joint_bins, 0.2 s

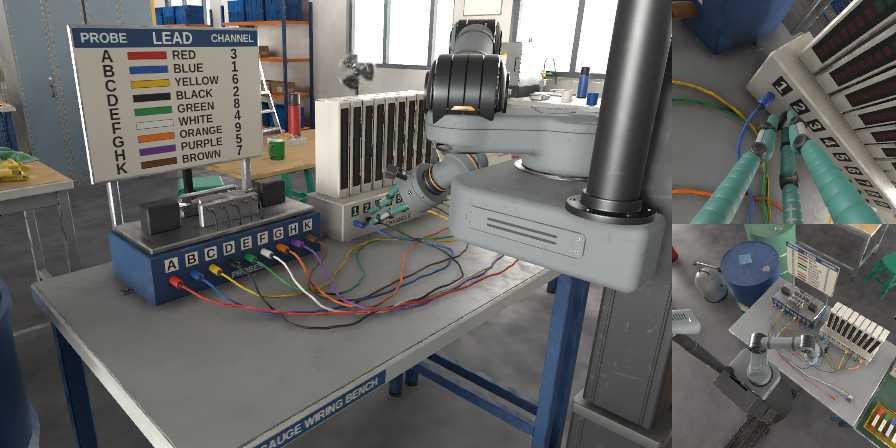R joints -39 98 70 109 -44 -62 107, 584 -165 61, 80 3 -59, 59 3 80, 18. Torso joints 879. Base. Camera -257 768 480, 69 -65 -33, -69 -73 0

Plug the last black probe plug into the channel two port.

126 125 128 123 129 131 132 0 128 128 128 128
